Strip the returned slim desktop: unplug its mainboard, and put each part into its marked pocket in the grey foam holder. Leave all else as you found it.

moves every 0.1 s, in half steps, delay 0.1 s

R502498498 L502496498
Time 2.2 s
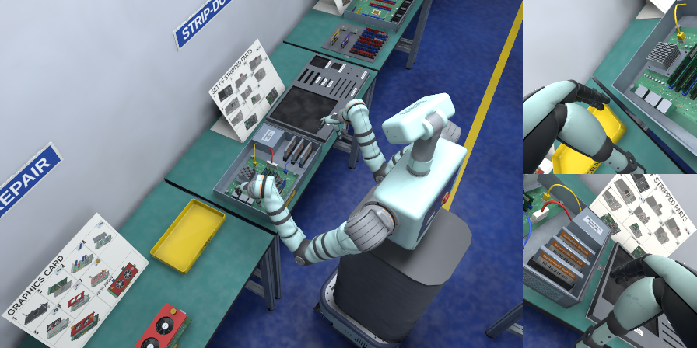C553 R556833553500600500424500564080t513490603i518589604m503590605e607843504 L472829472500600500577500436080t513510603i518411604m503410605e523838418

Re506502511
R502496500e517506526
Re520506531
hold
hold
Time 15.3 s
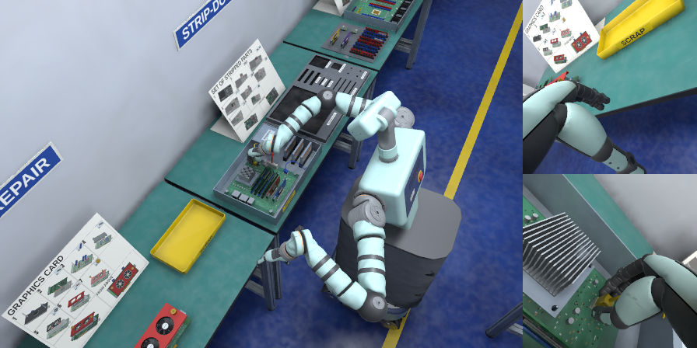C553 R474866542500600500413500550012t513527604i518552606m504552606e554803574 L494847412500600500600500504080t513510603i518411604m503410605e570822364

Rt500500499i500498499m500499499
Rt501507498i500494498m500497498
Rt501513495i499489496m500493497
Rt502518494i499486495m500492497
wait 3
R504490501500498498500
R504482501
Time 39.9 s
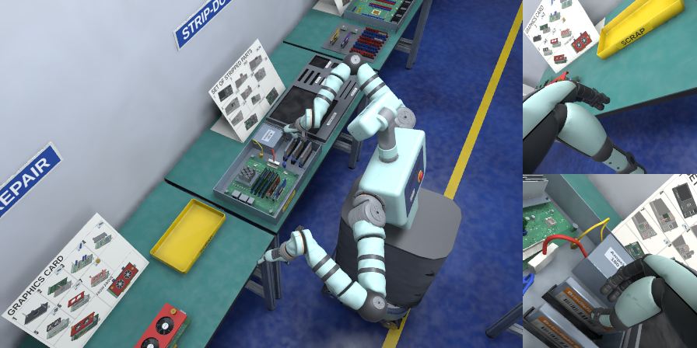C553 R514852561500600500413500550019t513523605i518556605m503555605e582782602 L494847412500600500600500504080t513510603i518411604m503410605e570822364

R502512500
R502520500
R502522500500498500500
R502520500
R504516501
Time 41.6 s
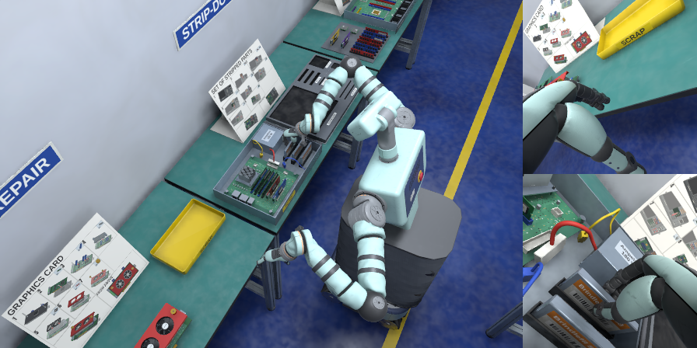C553 R514859561500600500413500549006t513530605i518549605m503549606e580786602 L494847412500600500600500504080t513510603i518411604m503410605e570822364

Rt502523490i499486494m501491496
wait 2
R502492500
R502488500
R502486500
R502484500
R504490501
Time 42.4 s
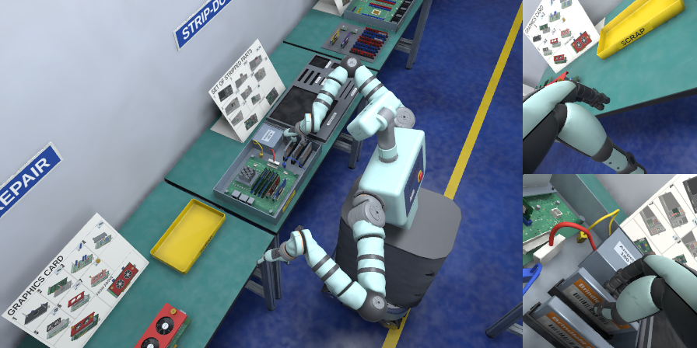C553 R514858561500600500413500549004t513531604i518548605m504548605e580786602 L494847412500600500600500504080t513510603i518411604m503410605e570822364

hold
hold
hold
R502484500t502520491i499488495m500492496
R504466501t502518492i499489495m500493496
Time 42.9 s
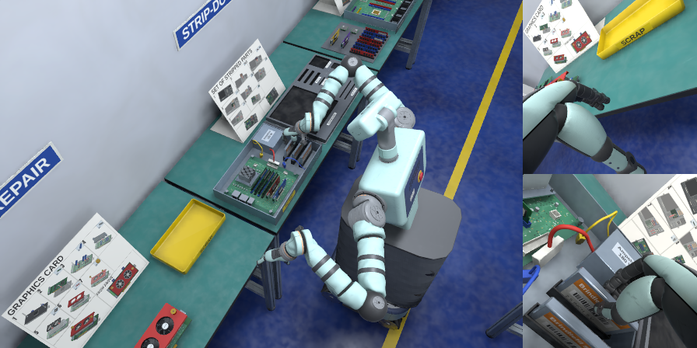C553 R514857561500600500413500549004t513531604i518548605m504548605e580786602 L494847412500600500600500504080t513510603i518411604m503410605e570822364

R505440503t502517493i499490496m500493497
R506422511t501516494i498491496m500494497
R513418535t501515495i498491497
R524428564i499492497
R531456586t501514495m500495498
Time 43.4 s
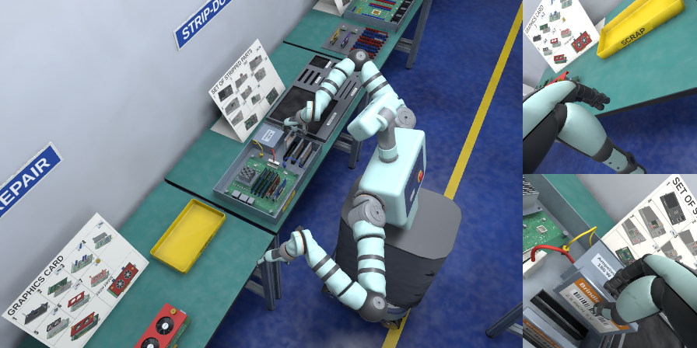C553 R515842564500600500413500549004t513531604i517548605m504548605e588778604 L494847412500600500600500504080t513510603i518411604m503410605e570822364

R533482599
R534496605
R536498603t501513495
R536498603500502500500
R536500603
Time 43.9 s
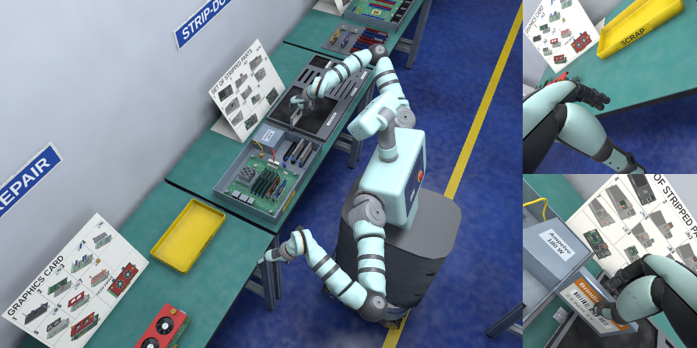C553 R523836591500600500413500549004t514531604i518548605m504548605e610783615 L494847412500600500600500503080t513510603i518411604m503410605e570822364

R536500603e559518512
R534500603e552512506
R534498603
R534500603
R534500603
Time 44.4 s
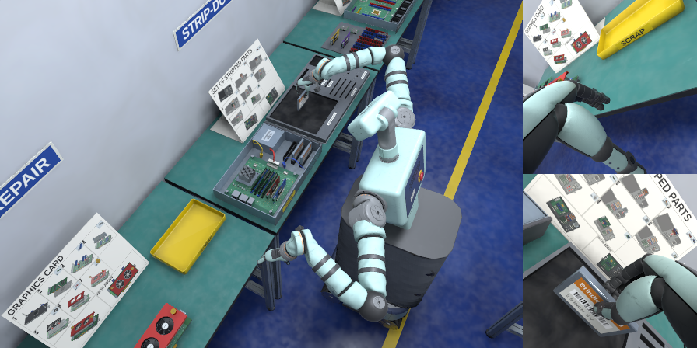C553 R532837620500600499413500550004t513531604i518548605m504548605e627788618 L494847412500600500600500503080t513510603i518411604m503410605e570822364

R536500603
R536498603
R535498601502502498500
R535500601
R534500603
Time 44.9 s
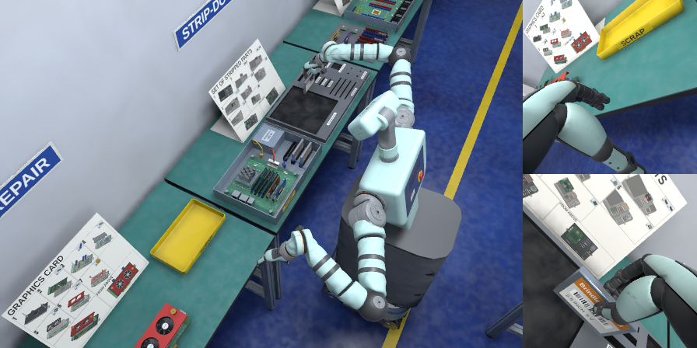C553 R541838649500600500413501550004t513531604i518548605m504548605e633792619 L494846413500600500600500504080t513510603i518411604m503410605e570822364

R534502603
R531508596e473510505
R526532575e470512506
R517552548
R510548522
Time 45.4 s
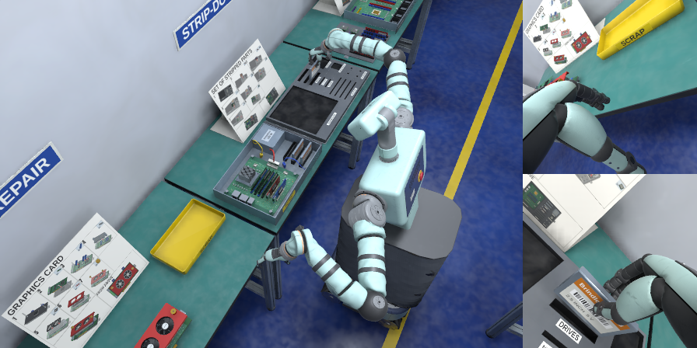C553 R550842675501600499414501550004t513531604i518548605m504548605e629795620 L494846413500600500600500504080t513510603i518411604m503410605e570822364

R503532505
R501514496
hold
hold
hold
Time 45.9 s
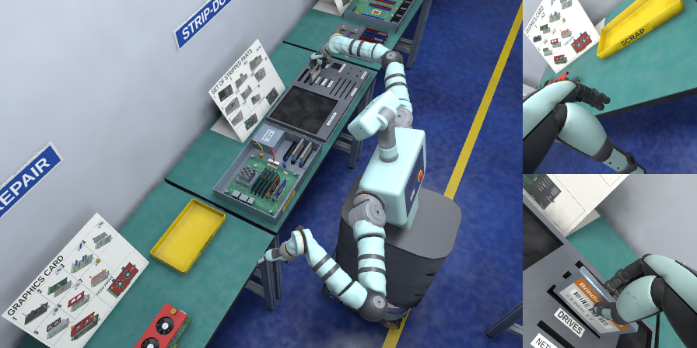C553 R551851678501600500414501550004t513531604i518548605m504548605e627798621 L494846413500600500600500504080t513510603i518411604m503410605e570822364

hold
hold
R501494496
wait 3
R500498498500498502500
R501500496504496503500
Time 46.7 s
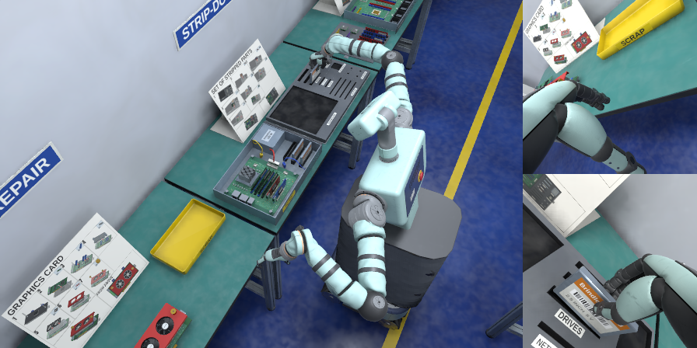C553 R551850678501600500414500550004t513531604i518548605m504548605e627798621 L494846413500600500600500504080t513510603i518411604m503410605e570822364

R503502496504496503500
R505504497502496502500
R502504498
R500506498
R500506498
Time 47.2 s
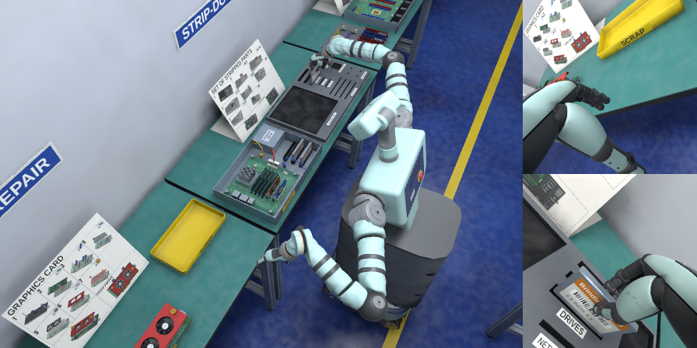C553 R551852678499600502412498548004t513531604i518548605m504548605e629799621 L494846413500600500600500504080t513510603i518411604m503410605e570822364

R500506498
R502506498
R502506498
R502506498
R502506498
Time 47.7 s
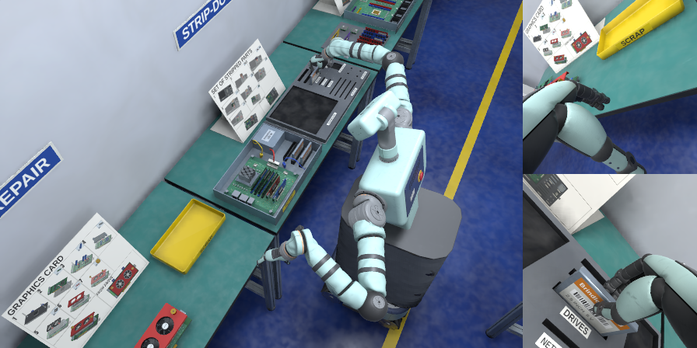C553 R551855678499600502412498548004t513531604i518548605m504548605e628800621 L494846413500600500600500504080t513510603i518411604m503410605e570822364

R500504498
R500504498
R502506498
R502506498
R502502498
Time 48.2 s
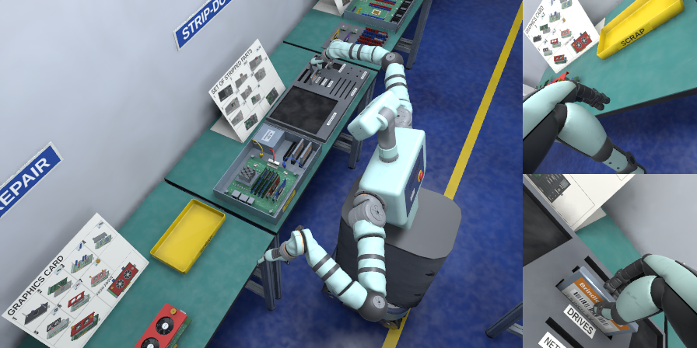C553 R551858678499600502412498548004t513531604i518548605m504548605e628800622 L494846413500600500600500504080t513510603i518411604m503410605e570822364

hold
Rt500512495i499492497
hold
hold
Rt500506498i500496499m500497499
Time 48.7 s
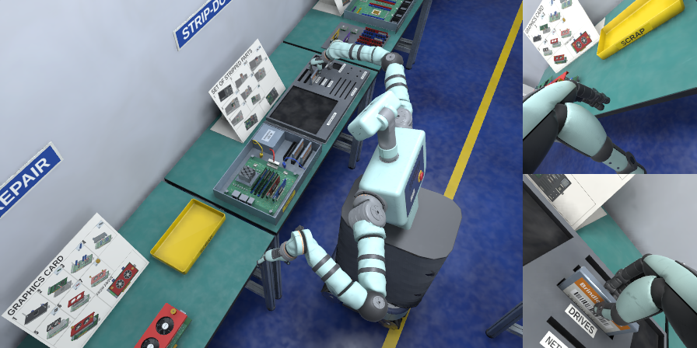C553 R551858678499600502412498548004t513531604i517548605m503548605e628801622 L494847412500600500600500504080t513510603i518411604m503410605e570822364

R502498498t501500500i501500500m500500501
Rt500499500i500501500m500501500
Rt500499500i500502500m500502500
Rt500498500i500502500m500502499
Rt500498500i500503500m500503500
Rt500495500i500504500m500505500
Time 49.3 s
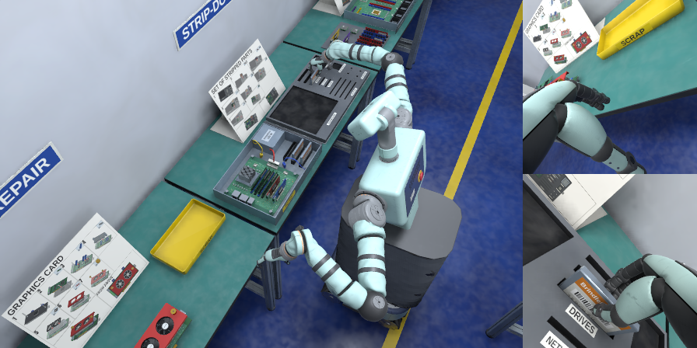C553 R551858678499600502412498548009t513529604i518551605m503550606e628801622 L494847413500600500600500504080t513510603i518411604m503410605e570822364

Rm500504500
R500494498
R500484498
R501470496
R500448490
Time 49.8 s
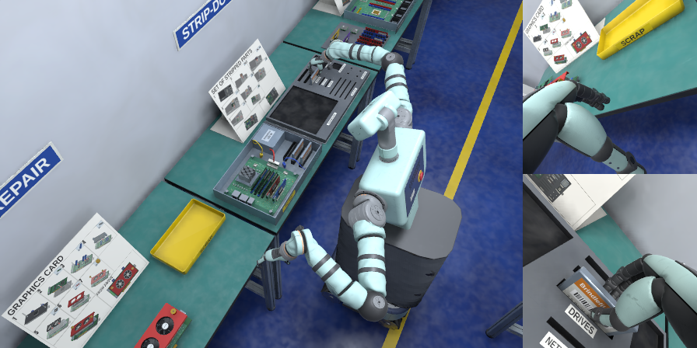C553 R551857678499600502412498548018t513524604i518555605m503555605e628800622 L494846413500600500600500504080t513510603i518411604m503410605e570822364

R494434478t500499500i500501500m500501500
R480450447
R466474418
R460490404
R461496400e499484496
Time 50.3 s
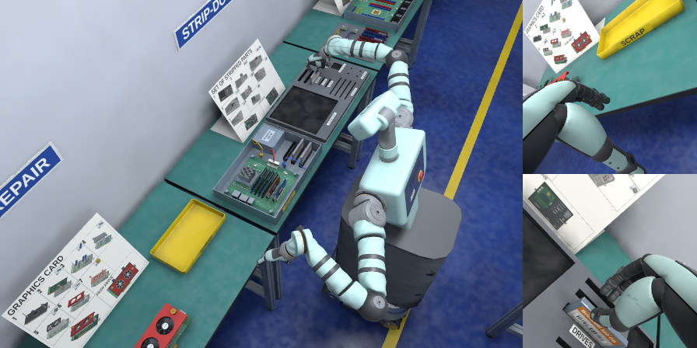C553 R546845667499600502412498548019t513523604i518555605m503556605e632796620 L494846412500600500600500504080t513510603i518411604m503410605e570822364

R463498399498500500500
R465496399
R467498399
R467498399498502500500
R470496398
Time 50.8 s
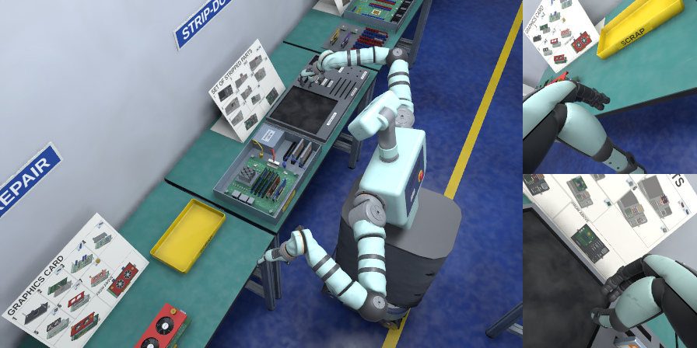C553 R536845639499600502412498548019t513523604i518556605m503556605e630792619 L494847412500600500600500504080t513510603i518411604m503410605e570822364

R474496397e464486497
R478498398e460480494
R478496398498500500500e454486495
R480496396e450488494
R485498395e445484489
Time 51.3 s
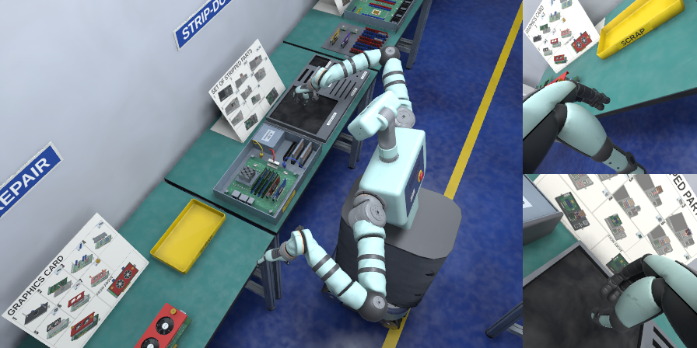C553 R528845611499600502413498549019t513523604i518556605m503556605e620789618 L494847412500600500600500504080t513510603i518411604m503410605e570822364

R487498395498500500500e440480484
R489498396
R491496394
R493496394496502499500
R493498394
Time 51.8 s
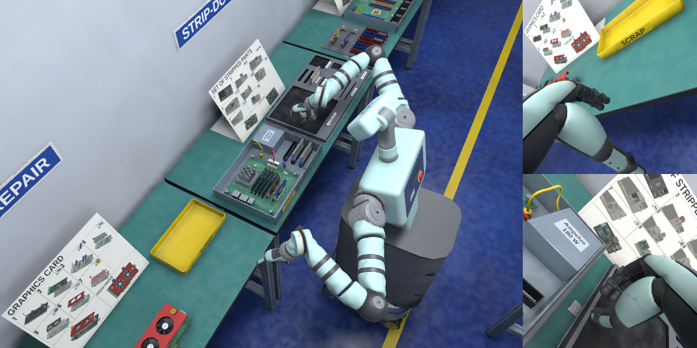C553 R524845582499600501413499549019t513523604i518556605m503556605e604783613 L494847412500600500600500504080t513510603i518411604m503410605e570822364

R494500399
R497512414
R499526434
R501528465
R504524493
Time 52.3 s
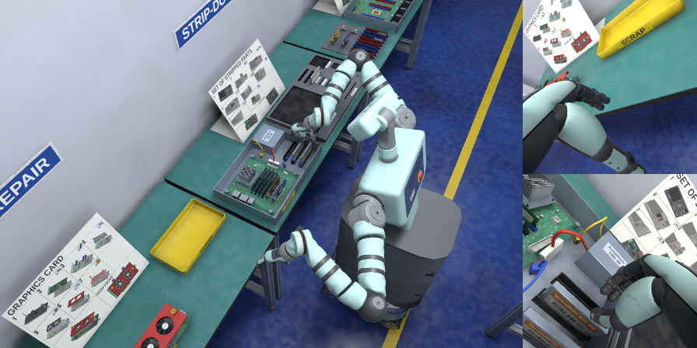C553 R522849556500600500413500550019t513523604i518556605m503556605e585779602 L494847412500600500600500504080t513510603i518411604m503410605e570822364

R504514501
hold
hold
hold
hold
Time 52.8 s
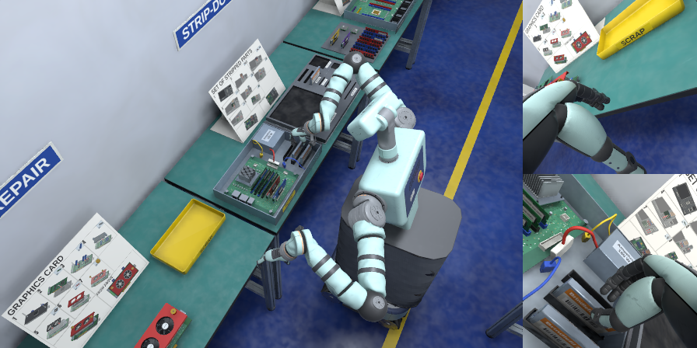C553 R522852555500600500413500550019t513523604i518556605m503556605e583781601 L494847412500600500600500504080t513510603i518411604m503410605e570822364

hold
R503498505
R503498505
hold
hold
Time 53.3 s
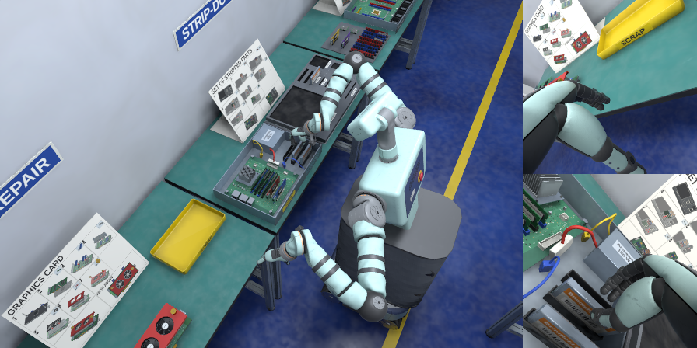C553 R522852556500600500413500550019t513523604i518556605m503556605e583781601 L494847412500600500600500504080t513510603i518411604m503410605e570822364

R504502503
R504510503
R504518503
R504522503
R504522501
R502516500500498502500
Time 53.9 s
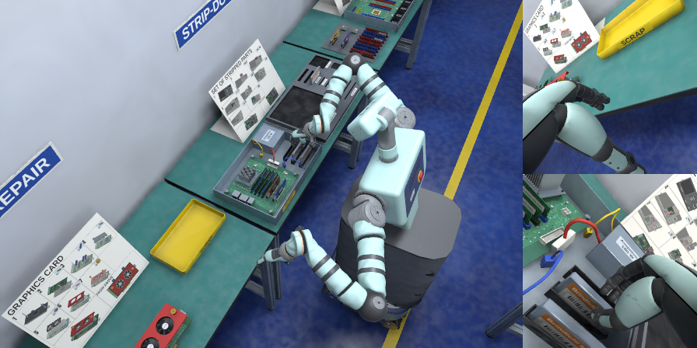C553 R523857556500600500413500550019t513523604i518556605m503556605e582783602 L494847412500600500600500504080t513510603i518411604m503410605e570822364

R502508500
hold
hold
Rt500502500i500497500m500497500
Rt500504500i500495500m500495500
Rt500504500i500495500m500495500
